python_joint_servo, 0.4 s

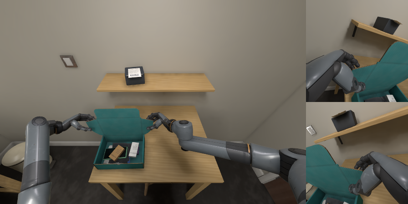R joints 39 53 -75 105 -12 -17 141, 548 22 980, 2 82 -57, 100 -3 -1, 46, tips 17 15 123, 26 78 125, 6 78 125, -15 78 121. L joints 6 21 28 94 72 -81 5, 543 360 976, 4 -82 -58, -100 -7 2, 47, tips 17 -15 124, 26 -78 125, 6 -79 125, -15 -79 121. Torso joints 759. Base. Head 0 42. Camera 134 0 1521, 74 0 -67, 0 -100 0
right.servo_j([0.685, 0.927, -1.307, 1.827, -0.202, -0.305, 2.467])
right.gripper.move(0.046)
right.move_thumb(0.017, 0.015, 0.123)
right.move_index(0.026, 0.078, 0.125)
right.move_middle(0.006, 0.078, 0.125)
right.move_ring(-0.015, 0.078, 0.121)
left.servo_j([0.109, 0.366, 0.494, 1.640, 1.262, -1.414, 0.090])
left.gripper.move(0.047)
left.move_thumb(0.017, -0.015, 0.124)
left.move_index(0.026, -0.078, 0.125)
left.move_middle(0.006, -0.079, 0.125)
left.move_ring(-0.015, -0.079, 0.121)
torso.move(0.759)
base.move(0.000, 0.000, 0.000)
head.move(0.000, 0.733)

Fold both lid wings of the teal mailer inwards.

right.servo_j([0.683, 0.915, -1.308, 1.823, -0.205, -0.313, 2.464])
right.gripper.move(0.041)
right.move_thumb(0.017, 0.020, 0.123)
right.move_index(0.026, 0.073, 0.125)
right.move_middle(0.006, 0.073, 0.125)
right.move_ring(-0.015, 0.073, 0.121)
left.servo_j([0.105, 0.359, 0.488, 1.645, 1.258, -1.407, 0.089])
left.gripper.move(0.041)
left.move_thumb(0.017, -0.020, 0.124)
left.move_index(0.026, -0.073, 0.125)
left.move_middle(0.006, -0.074, 0.125)
left.move_ring(-0.015, -0.074, 0.121)
head.move(-0.002, 0.733)
